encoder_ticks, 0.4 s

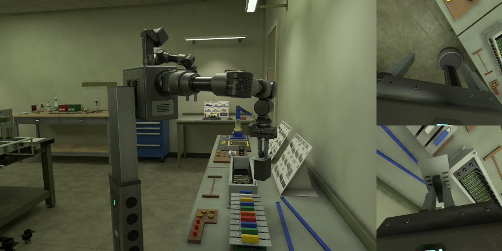R joints 84 82 -90 111 -84 -3 96, 370 -540 281, 0 1 -100, -39 92 0, 16. L joints 132 40 -130 100 -75 29 143, 520 360 479, 0 0 -100, 0 -100 0, 110. Torso joints 916. Base. Camera -549 -1491 605, 48 86 -15, 87 -49 -2
3004,2976,1018,3310,1090,2015,3142,16,3553,2499,570,3186,1200,2378,3677,110,916,0,0,2048

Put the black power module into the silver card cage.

3114,2851,879,3348,1127,2021,3092,0,3554,2501,571,3189,1200,2377,3678,110,916,0,0,2048
